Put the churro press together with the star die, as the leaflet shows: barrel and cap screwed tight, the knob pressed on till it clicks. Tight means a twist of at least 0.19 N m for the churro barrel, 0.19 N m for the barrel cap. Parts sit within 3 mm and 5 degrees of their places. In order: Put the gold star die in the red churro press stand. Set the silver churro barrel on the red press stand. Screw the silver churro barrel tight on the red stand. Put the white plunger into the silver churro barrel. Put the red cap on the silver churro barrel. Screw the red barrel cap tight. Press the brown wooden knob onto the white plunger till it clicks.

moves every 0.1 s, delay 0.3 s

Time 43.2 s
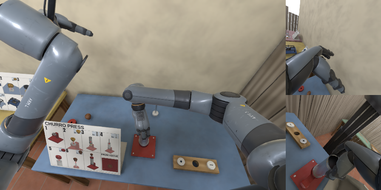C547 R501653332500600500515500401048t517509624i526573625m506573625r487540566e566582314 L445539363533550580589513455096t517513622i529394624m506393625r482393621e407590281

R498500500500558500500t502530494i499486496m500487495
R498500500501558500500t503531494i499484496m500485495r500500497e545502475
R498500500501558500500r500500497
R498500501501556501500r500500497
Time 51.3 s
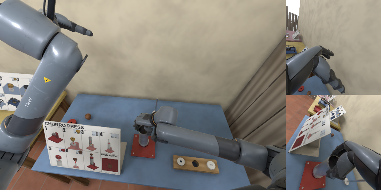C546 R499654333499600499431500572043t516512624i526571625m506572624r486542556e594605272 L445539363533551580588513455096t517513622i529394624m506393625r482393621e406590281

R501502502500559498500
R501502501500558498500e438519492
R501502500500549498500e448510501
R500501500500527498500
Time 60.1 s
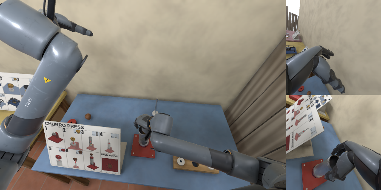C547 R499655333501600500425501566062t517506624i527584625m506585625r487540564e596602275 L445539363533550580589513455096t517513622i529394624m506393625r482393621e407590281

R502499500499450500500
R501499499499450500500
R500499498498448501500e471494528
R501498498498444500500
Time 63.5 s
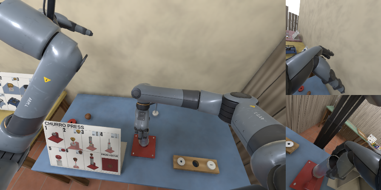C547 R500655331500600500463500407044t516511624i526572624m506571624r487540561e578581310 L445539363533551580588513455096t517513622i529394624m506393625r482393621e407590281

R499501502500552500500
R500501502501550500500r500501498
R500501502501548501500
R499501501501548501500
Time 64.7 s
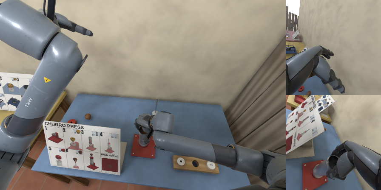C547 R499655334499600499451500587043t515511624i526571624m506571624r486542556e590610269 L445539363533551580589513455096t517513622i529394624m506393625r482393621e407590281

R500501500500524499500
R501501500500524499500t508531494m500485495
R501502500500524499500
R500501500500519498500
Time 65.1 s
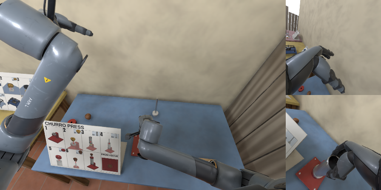C547 R500655334499600500499500600043t513511623i526571624m506571625r486543556e577618264 L445539363533551580589513455096t517513622i529394623m506393625r482393621e407590281

Rt510532494
hold
R501501499499502500500
hold
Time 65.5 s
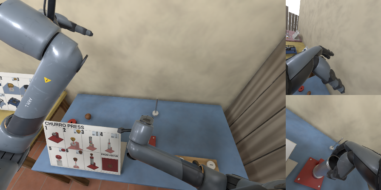C547 R500655335500600501527499596044t513511623i526570624m506572625r486543556e570621263 L445539363533550580589513455096t517513622i529394624m506393625r482393621e407590281

hold
R501501499500500500500t505516499i499493499m500492498
Rt499500500i500500501m500499500
R501501499500500500500t500499500i500501500m500501500e502499503
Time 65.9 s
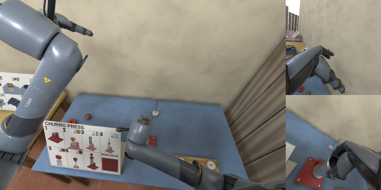C547 R500655334500600500528500596044t515511623i526570624m506572625r486543556e569621262 L445539363533551580589513455096t517513622i529394624m506393625r482393621e407590281

R501500500t500499500i500501500m500501500
R501490500t500499500i500502499m500502500
R500477501500499500500t500498500i500502500m500503500
R502464506503498502500t501494500i501511500m500510500r500498504
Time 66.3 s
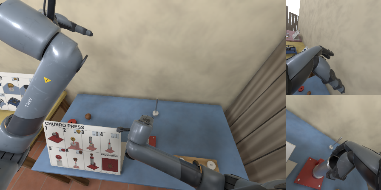C547 R500655334500600501527499596047t514509623i526572625m506574625r486543556e570620263 L445539363533551580589513455096t517513622i529394623m506393625r482393621e407590281

R506459515507498503500t502495499i501511500m500510499r500497506
R512467528514497506500t502499500r500498507
R516481539520496509500t501504500m500503500r500499506e532489501
R520493546521495507500i500501500r500500504
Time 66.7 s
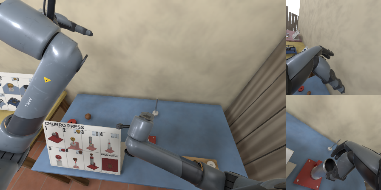C547 R501644336498600504525497597059t515505624i526579625m506580625r487542558e571620265 L445539363533550580589513455096t517513622i529394624m506393625r482393621e407590281

R521500550519494504500
R520506553513493500500t500502500r500500501
R519509554507493497500r500500501e511486522
R518513554502494495500e506485528
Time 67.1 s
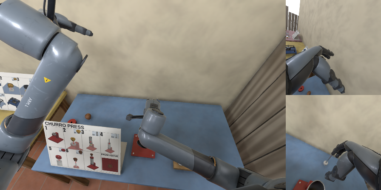C547 R507636354488595529521473594061t516507623i527584625m506585625r487540566e582615267 L445539363533550580588513455096t517513622i529394624m506393625r482393621e407590281

R519516554497494494500e500485532
R518518551488495493500e493481540
R516519547480495492500
R513523542478496493500
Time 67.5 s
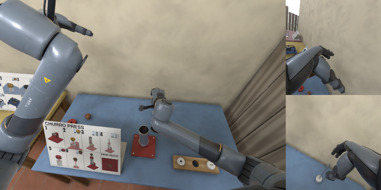C547 R516641377490593535510465593060t517508623i527585625m506585625r487540567e585609278 L445539363533550580589513455096t517513622i529394624m506393625r482393621e407590281

R510528535480496494500
R506527521487498497500
R503522509495499499500
R502514501
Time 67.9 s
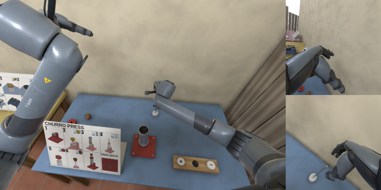C547 R522650396498600508501492600060t517508623i527585625m506585625r487540567e576600296 L445539363533551580589513455096t517513622i529394624m506393625r482393621e406590281

R502505498500500500500
hold
R500500500
hold
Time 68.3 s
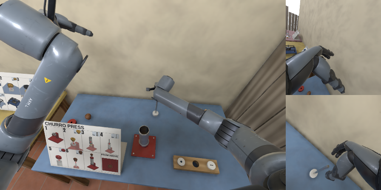C547 R524658400500600500499500600060t517508623i527585625m506585625r487540567e573599299 L445539363533551580589513455096t517513622i529394624m506393625r482393621e407590281

hold
hold
R500500500
hold
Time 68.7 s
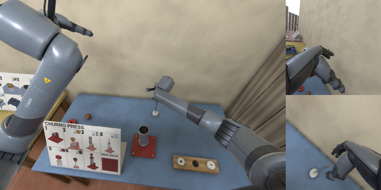C547 R524658399500600500499500600060t517508623i527585625m506585625r487540567e573599299 L445539363533551580589513455096t517513622i529394624m506393625r482393621e407590281

hold
hold
R500508500t500503500i500497500m500497500
R500516499t500509500i499491500m500491500
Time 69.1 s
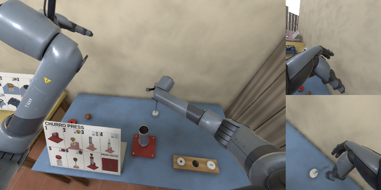C547 R524658400500600500499500600060t517508623i527585625m506585625r487540567e573599299 L445539363533551580589513455096t517513622i529394624m506393625r482393621e407590281

R500521498t500512500i499488500m500488500
R499521498t500511500i499489500m500488500
R500520499t500502500i500499500m500498499
R500517499t501511498i500495499m500495498r500500498
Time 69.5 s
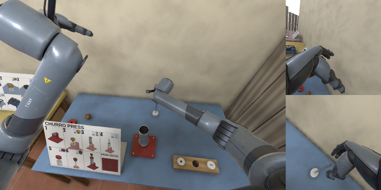C547 R524664399500600500499500600045t516516623i526576625m506577625r487540567e571600298 L445539363533551580589513455096t517513622i529394624m506393625r482393621e407590281

R499510499t500502500i500498500m500498500r500500501
Rt500499500i500499500m500500501r500500501
R500500500t501508498i500495499m500495499r500500499
Rt500500501i500499500m500499500r500500499
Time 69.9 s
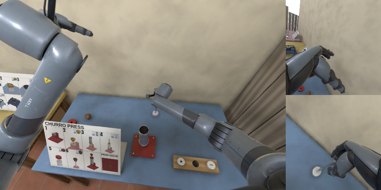C547 R523671399500600500499500600029t517525623i526570624m506570624r487540566e568602298 L445539363533551580589513455096t517513622i529394624m506393625r482393621e407590281

Rt500503500i500499500m500498500r500500499
Rt499499501i500498501m500497501r500500501
Rt500503500m500496500
Rt500503500i500496500m500495500
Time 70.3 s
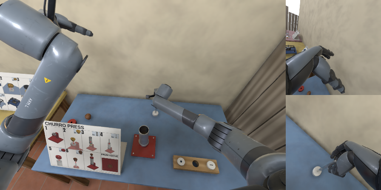C547 R523671399500600500499500600026t517526623i525568624m506569624r487540566e568602298 L445539363533551580589513455096t517513622i529394624m506393625r482393621e407590281

Rt500504500i499495500m500495500
Ri500495500m500495500
Rt500503500i500495500m500495500
Rt500503500i499495500m500495500
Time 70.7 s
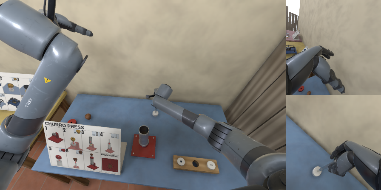C547 R523671399500600500499500600017t517530623i525563625m506562625r487540567e568602298 L445539363533551580589513455096t517513622i529394624m506393625r482393621e407590281

Rt500503500i499495500m500495500
Rt500504500i499494500m500495500
Rt500504500i499494500m500495500
Rt500501499i500498499m500499499
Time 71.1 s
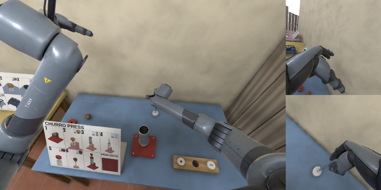C547 R523671399500600500499500600008t517532623i524558625m506557625r487540567e568602298 L445539363533551580589513455096t517513622i529394624m506393625r482393621e407590281

Rt501505498i500498498m500499498r500500499
Rt501510497i500497498m500498498r500500497
hold
Ri500495499m500497499r500500497
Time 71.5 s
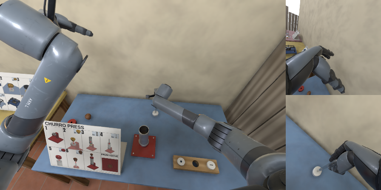C547 R524671399500600500499500600005t517533623i524555625m506554624r487540566e568602298 L445539363533551580589513455096t517513622i529394624m506393625r482393621e407590281

Ri500494498m500496499r500500497
Rr500500497
Rt501508498r500500497
hold
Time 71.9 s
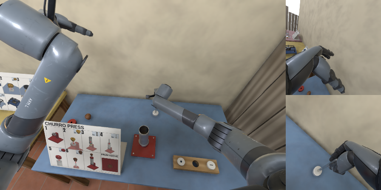C547 R523671399500600500499500600003t517535623i524556625m506554624r487540562e568602298 L445539363533551580589513455096t517513622i529394624m506393625r482393621e407590281

Rr500501497
hold
R501499499
Rr500501499
hold
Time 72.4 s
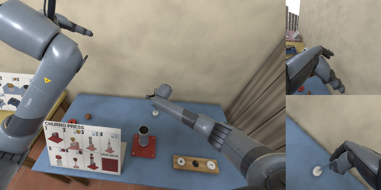C547 R523671399500600500499500600003t517535623i524555625m506554624r487541558e568602298 L445539363533551580589513455096t517513622i529394624m506393625r482393621e407590281

hold
R500491500
R499481499
R498469494500499500500e517494500
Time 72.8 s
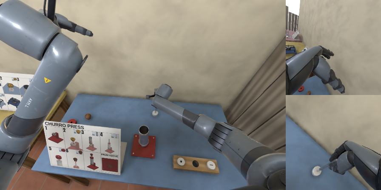C547 R524671399500600500499500600003t517535623i524555625m506554624r487542557e568602298 L445539363533551580589513455096t517513622i529394623m506393625r482393621e407590281

R496461487t501509497m500496498r500501499e522494498
R493456480500498500500e523495495
R491454475e522496494
R490453471499497500500i500494498
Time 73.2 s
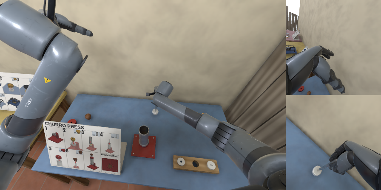C547 R523661397500600501498499600003t517535623i524555625m506554624r487542557e575600297 L445539363533551580589513455096t517513622i529394624m506393625r482393621e407590281

R489454468499497500500
R488455467499497500500
R488456466499497500500
R487457465499497500500
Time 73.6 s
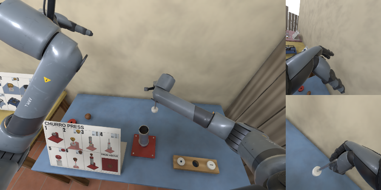C547 R519642386500600501495499600003t517535623i524555625m506553624r486543556e583598294 L445539363533551580589513455096t517513622i529394624m506393625r482393621e407590281

R487459464499497499500
R486460462499497499500e503494503
R485461461499497500500
R485463460499497500500
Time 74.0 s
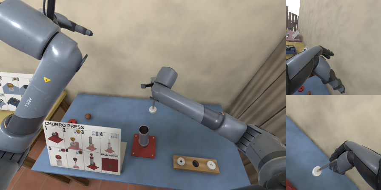C547 R514623372500600501491499600003t517535623i524555625m506553624r486543556e587597292 L445539363533551580589513455096t517513622i529394624m506393625r482393621e407590281

R485465459499497500500
R484468457499497500500
R483474455499497500500
R485492458
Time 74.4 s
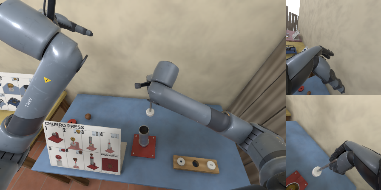C547 R508607355500600501486499599003t517535623i524555625m506553624r486543556e586596294 L445539363533551580589513455096t517513622i529394624m506393625r482393621e407590281

R487509465499498499500
R492519478e503505493
R498520492
R500513499
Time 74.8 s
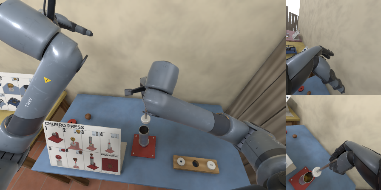C547 R501601337500600501483499599003t517535623i524555625m506553624r486543556e583599294 L445539363533551580589513455096t517513622i529394624m506393625r482393621e407590281

hold
hold
hold
hold
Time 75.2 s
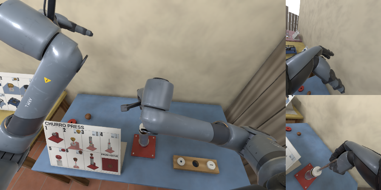C547 R500607333501600500482500598003t517535623i524555625m506553624r486543556e584599292 L445539363533551580589513455096t517513622i529394624m506393625r482393621e407590281

hold
R501501500
R501503501
R501505501
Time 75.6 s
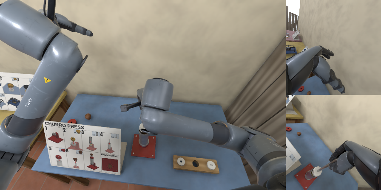C547 R500607333501600500482500598003t517535623i524555625m506553624r486543556e585599292 L445539363533551580589513455096t517513622i529394624m506393625r482393621e407590281

R500505501
R500505501
R500505500
R500505500
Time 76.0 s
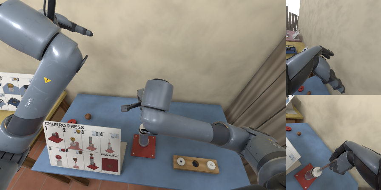C547 R500609334500600500482500598003t517535623i524555625m506553624r486543556e585600291 L445539363533551580589513455096t517513622i529394623m506393625r482393621e407590281

R500504500
R501504500
R501505499
R500505499
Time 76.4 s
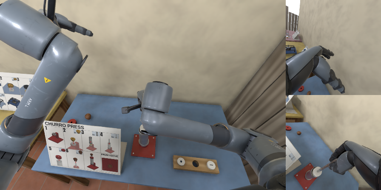C547 R500611334501600500482500598003t517535623i524555625m506553624r486543556e586600290 L445539363533551580589513455096t517513622i529394624m506393625r482393621e407590281

R500505500
R500503500
hold
R500500500
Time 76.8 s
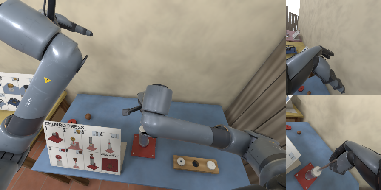C547 R500613334500600500482500598003t517535623i524555625m506553624r486543556e586601289 L445539363533551580589513455096t517513622i529394624m506393625r482393621e407590281

hold
hold
R500510499
R500522499
R500530499
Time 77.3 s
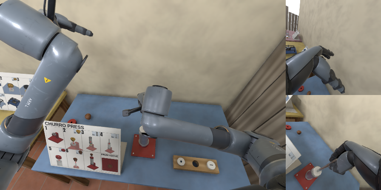C547 R500614334500600500482500598003t517535623i524555625m506553624r486543556e587601289 L445539363533551580589513455096t517513622i529394624m506393625r482393621e407590281

R501532500
R501533500
R500534499e506503490
R500531499
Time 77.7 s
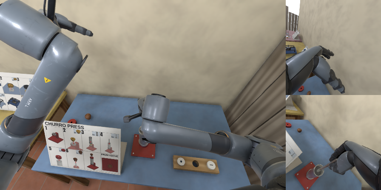C547 R500625334501600500482500598003t517535623i524555625m506553624r486543556e589603284 L445539363533551580589513455096t517513622i529394624m506393625r482393621e407590281

R500528500
R500522500
R500516499
R500507499
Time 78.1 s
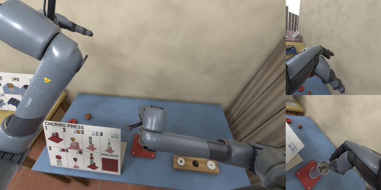C547 R500640334501600500482500598003t517535623i524555625m506553624r486543556e590604280 L445539363533551580589513455096t517513622i529394624m506393625r482393621e407590281

R500502499
Rm500498500
hold
R500500501
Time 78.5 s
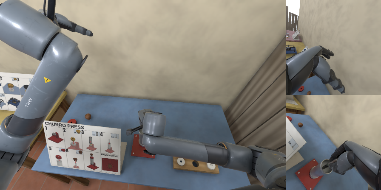C546 R500643334500600500482500598002t517535623i524555625m506553624r486543556e590605279 L445539363533550580589513455096t517513622i529394624m506393625r482393621e407590281

hold
hold
hold
R500501499500499500500t501508498m500498499
R501502500t500503499i500498499m500499499
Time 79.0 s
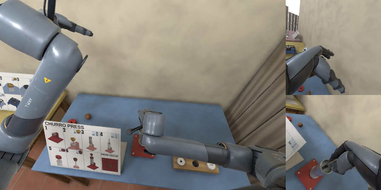C547 R500643334500600500482500598003t517535623i524555625m506553625r486543556e590605279 L445539363533551580589513455096t517513622i529394624m506393625r482393621e407590281

R501502500500498500500t500499500i500501500m500501500
R501502500500498500500t500499500
Rt500499500i500502500m500502500
R500499500500499500500t500498500i500502500m500503500
R500490500t500496500i501505500m500506500
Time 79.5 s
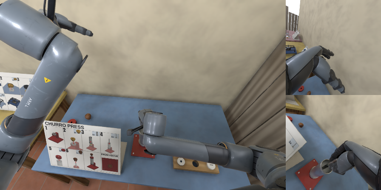C546 R500643334500600500480500598005t517533623i524556625m506553624r486543556e591604279 L445539363533550580589513455096t517513622i529394624m506393625r482393621e407590281

R500479501500499500500t500490500i501512500m500514500r500499505
R501470501503497502500t500485500i501516500m500518500
R503466503506494504500t500482500i502518500m500519500r500499505
R507472504510490505500t500482500i502517500m500518500r500499505
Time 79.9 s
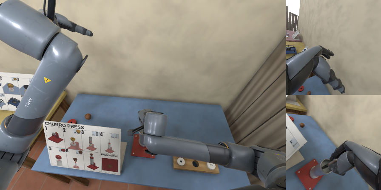C547 R500640333500600500479500598013t517530623i525560625m506558624r486543556e591604280 L445539363533551580589513455096t517513622i529394623m506393625r482393621e407590281

R508479505513488506500t500482500i502517500m500517500r500499505
R509484504515487506500t500489500r500499504e530480483
R508485504515488506500t500496500e527479483
R506485503512490504500e520484486
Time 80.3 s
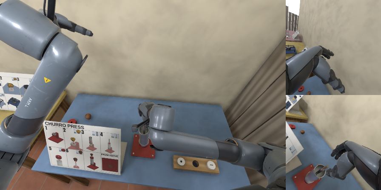C547 R502627336492599514466485593062t517506624i527585625m506585624r487541565e600598277 L445539363533550580589513455096t517513622i529394623m506393625r482393621e407590281

R503486503508494502500e513490492
R501492502504497501500
hold
R500500500
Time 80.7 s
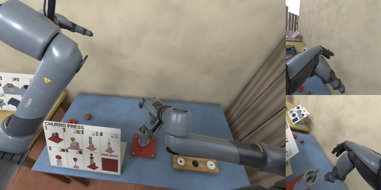C547 R504621338484595528455468583072t517502623i528591625m506591624r487540566e608591272 L445539363533550580588513455096t517513622i529394624m506393625r482393621e406590281

hold
hold
B500500505
B500500514
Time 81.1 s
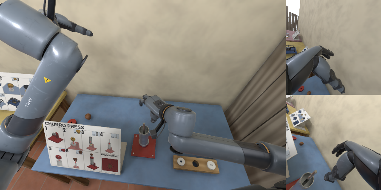C547 R505619338483594530454465582072t517502623i528591625m506591624r487540567e609591271 L445539363533551580589513455096t517513622i529394624m506393625r482393621e407590281

B500500525
R498500500 B500500535
L497500499 B500500544
B500500553
L498500499 B500500560
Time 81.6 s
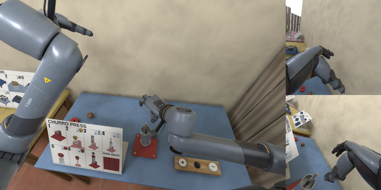C547 R504620338483594530454465582072t517502623i528591625m506591624r487540567e607591273 L445539363533551580589513455096t517513622i529394624m506393625r482393621e405590280

B500500566
B500500571
R499500500 L499500499 B500500576
B500500579
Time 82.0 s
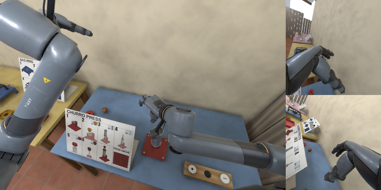C547 R504620338483594530454466582072t517502623i528591625m506591624r487540567e607591274 L444539363533551580589513455096t517513622i529394624m506393625r482393621e405590278

B500500582
R499499499 B500500582
B500500582
B500500580
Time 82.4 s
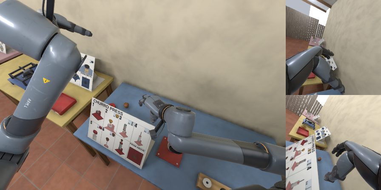C547 R504620338483594530454466582072t517502623i528591625m506591624r487540567e608591272 L444539363533551580589513455096t517513622i529394624m506393625r482393621e406590280

B500500577
B500500572
B501500567
B501500561
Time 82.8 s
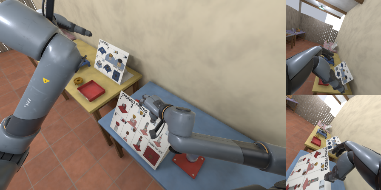C547 R504620338483594530454466582072t517502623i528591625m506591624r487540567e607591275 L444539363533551580589513455096t517513622i529394623m506393625r482393621e405590278

R501500500 B500500553
B500500545
L502499499 B500500535
B500500526
